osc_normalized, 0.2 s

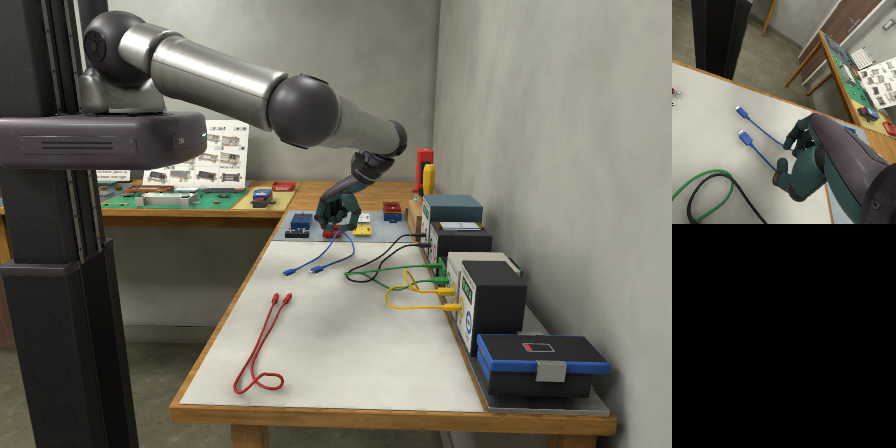R 409 198 74, 2 -6 -100, -92 39 -4, 5, tips 17 32 106, 18 62 108, 6 43 74, -10 40 66, -22 39 59. Base. Camera 439 -809 377, -3 96 -27, 100 3 0

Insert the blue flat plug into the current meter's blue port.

[-0.058, -0.048, -0.109, 0.017, 0.031, -0.202, 0.88, 0.000, 0.000, 0.000, 0.000, 0.000, 0.000, 0.000, 0.000, 0.000, 0.000, 0.000, 0.000, 0.000, 0.000, 0.000, 0.000, 0.000, 0.000]
